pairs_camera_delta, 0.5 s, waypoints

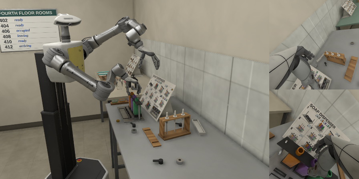R -11 28 1709, 7 97 22, 97 -12 23, 59, tips 12 13 134, 26 88 136, 7 89 135, -11 43 71. L 90 -149 1425, 2 95 30, -97 -5 24, 104, tips 9 10 133, 25 -112 135, 6 -113 135, -11 -113 131. Base. Camera 1550, -3 -95 -30

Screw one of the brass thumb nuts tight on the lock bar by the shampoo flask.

R: position x=-51 y=-28 z=-85 rotation rx=+0.6 ry=-29.9 rz=-7.4 grip=+3 thumb thumb_x=-1 thumb_y=-2 thumb_z=+0 index index_x=+0 index_y=+1 index_z=+0 middle middle_x=+0 middle_y=+1 middle_z=+0 ring ring_x=+0 ring_y=+0 ring_z=+0 | L: position x=+0 y=+0 z=-1 | base forward=+0 left=+0 turn_left=+0.0
